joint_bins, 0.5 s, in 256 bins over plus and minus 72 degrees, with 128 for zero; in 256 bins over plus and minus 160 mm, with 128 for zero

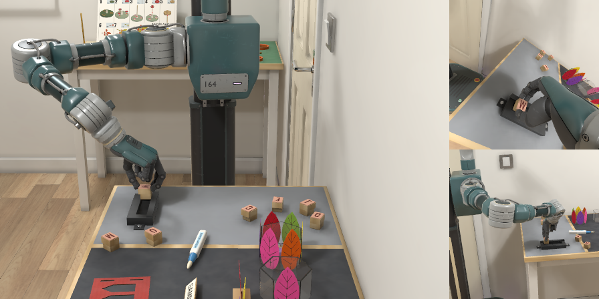R joints 91 74 -103 111 121 -59 -57, 412 -207 59, -11 2 -99, 12 99 0, 24, tips 16 29 124, 23 68 125, 7 68 125, -10 42 56, -22 42 51. Torso joints 619. Base. Camera 1804 -141 676, -93 9 -36, 9 100 0

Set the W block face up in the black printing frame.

125 128 127 128 127 130 126 26 128 128 128 128 128 128 128 128 128 128 128 128 128 128 128 128 128 128 128
